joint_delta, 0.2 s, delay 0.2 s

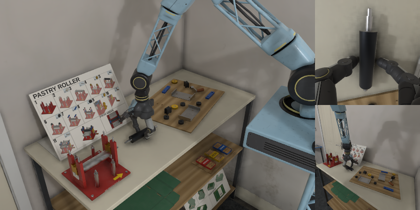R joints -11 48 6 110 -15 22 40, 662 163 879, 3 -1 -100, 98 -19 4, 40, tips 0 -33 176, 30 124 157, 0 30 178, -30 125 157. Torso joints 614. Camera -66 1014 1707, 51 -68 -52, -80 -60 -1

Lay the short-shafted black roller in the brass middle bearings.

R499502499500500498500477t500506500i500500500m500494500r500500500
